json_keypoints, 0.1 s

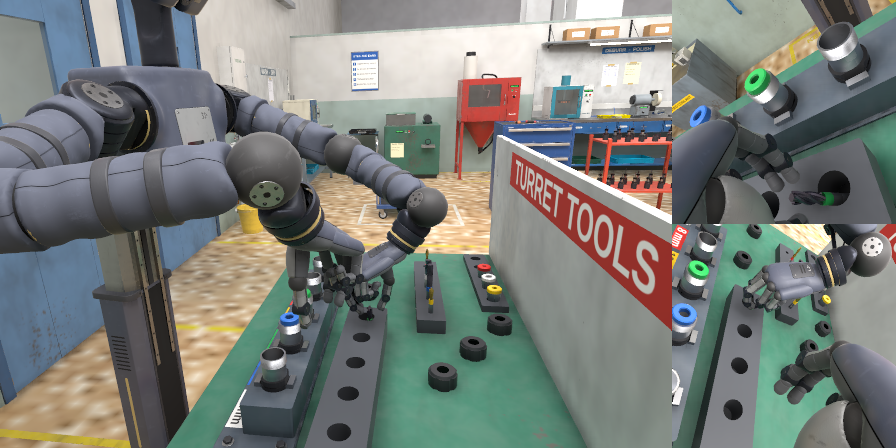R 479 -327 229, 0 0 -100, 26 96 0, 52, tips 15 13 125, 23 80 125, 6 80 126, -10 41 66, -21 39 59. L 488 -55 93, 0 -1 -100, 94 35 0, 25, tips 15 -26 124, 24 -66 125, 6 -67 125, -10 -41 66, -21 -39 60. Base. Camera 646 -811 494, -27 92 -29, 96 27 -4
{"right": {"points": [478.7, -327.3, 349.5, 469.3, -361.6, 229.4, 488.0, -292.6, 229.5], "thumb": [15.2, 13.5, 124.6], "index": [23.4, 80.0, 125.4], "middle": [6.1, 80.0, 125.7], "ring": [-9.7, 40.5, 66.2], "little": [-21.4, 39.5, 59.4]}, "left": {"points": [487.8, -54.3, 213.0, 509.4, -47.1, 93.0, 466.9, -62.8, 93.0], "thumb": [15.4, -26.2, 124.0], "index": [23.7, -65.7, 125.3], "middle": [6.0, -67.3, 125.1], "ring": [-9.6, -40.6, 66.1], "little": [-21.3, -39.2, 59.9]}, "base": [0.0, 0.0, 0.000]}

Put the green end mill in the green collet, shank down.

{"right": {"points": [478.8, -327.2, 349.5, 469.3, -361.6, 229.5, 488.1, -292.4, 229.6], "thumb": [15.1, 13.8, 124.6], "index": [23.4, 80.2, 125.4], "middle": [6.0, 79.9, 125.7], "ring": [-9.7, 40.5, 66.3], "little": [-21.3, 38.9, 58.7]}, "left": {"points": [486.7, -46.4, 198.5, 504.7, -40.7, 78.4, 468.9, -53.8, 78.5], "thumb": [15.4, -28.6, 124.0], "index": [23.7, -60.6, 125.3], "middle": [6.0, -62.6, 125.1], "ring": [-9.7, -40.5, 66.1], "little": [-21.1, -39.3, 59.9]}}
